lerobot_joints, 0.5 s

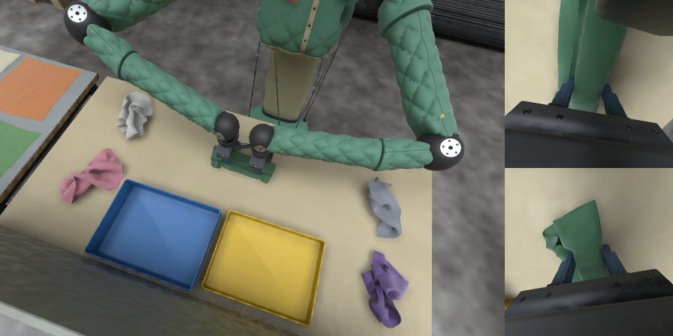R joints 81 41 -106 119 73 -75 -8, 616 -105 15, 0 0 -100, -100 2 0, 50. L joints 70 33 -93 115 69 -85 -8, 618 20 15, 0 0 -100, -100 2 0, 50. Torso joints 719. Base. Camera 988 84 847, -39 -9 -92, -31 95 4
{"right_j1.pos": 81.3, "right_j2.pos": 41.0, "right_j3.pos": -105.9, "right_j4.pos": 118.7, "right_j5.pos": 73.0, "right_j6.pos": -74.7, "right_j7.pos": -7.8, "right_grip.pos": 45, "left_j1.pos": 70.4, "left_j2.pos": 33.3, "left_j3.pos": -92.9, "left_j4.pos": 115.3, "left_j5.pos": 68.6, "left_j6.pos": -84.9, "left_j7.pos": -7.6, "left_grip.pos": 45, "t1.pos": 718.6, "forward.pos": 0.0, "left.pos": 0.0, "turn_left.pos": 0.0}

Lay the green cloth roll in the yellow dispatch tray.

{"right_j1.pos": 82.4, "right_j2.pos": 41.2, "right_j3.pos": -105.1, "right_j4.pos": 119.4, "right_j5.pos": 74.1, "right_j6.pos": -75.8, "right_j7.pos": -7.5, "right_grip.pos": 37, "left_j1.pos": 71.8, "left_j2.pos": 33.5, "left_j3.pos": -92.5, "left_j4.pos": 116.0, "left_j5.pos": 70.1, "left_j6.pos": -85.7, "left_j7.pos": -7.3, "left_grip.pos": 37, "t1.pos": 718.1, "forward.pos": 0.0, "left.pos": 0.0, "turn_left.pos": 0.0}
